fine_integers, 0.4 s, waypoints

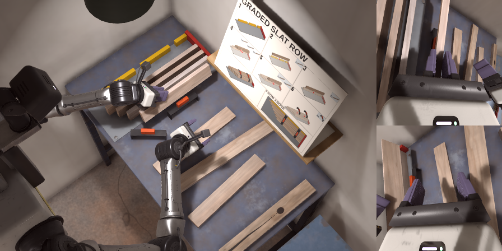R 617 -41 134, 78 18 -59, -3 -94 -33, 72. L 605 149 155, 76 -19 -62, 2 -95 32, 16. Camera 171 -643 1800, 24 35 -91, 79 -61 -3
61684,-4094,13390,-25597,2433,-12323,7241,60506,14891,15522,25803,2231,11930,1640

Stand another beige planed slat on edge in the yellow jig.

57099,-11920,7967,-28372,920,-14073,7241,66193,17549,13147,28468,213,13220,709
